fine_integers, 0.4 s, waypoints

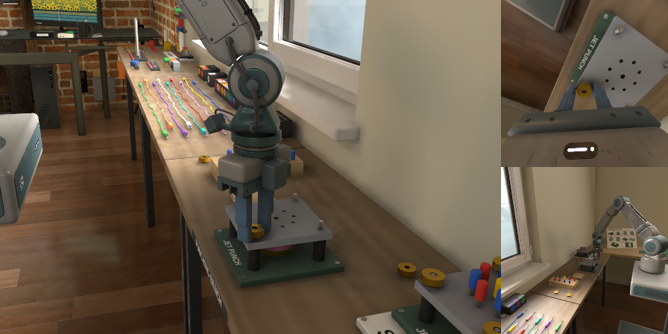R 513 -244 80, 0 0 -100, 82 57 0, 35. Base. Camera 327 -883 428, 25 90 -35, 96 -26 2
51286,-24354,7977,14519,27805,-48,3526,0,0,0

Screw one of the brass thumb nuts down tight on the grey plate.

51268,-24382,7982,21145,23189,-58,26,-11,0,14
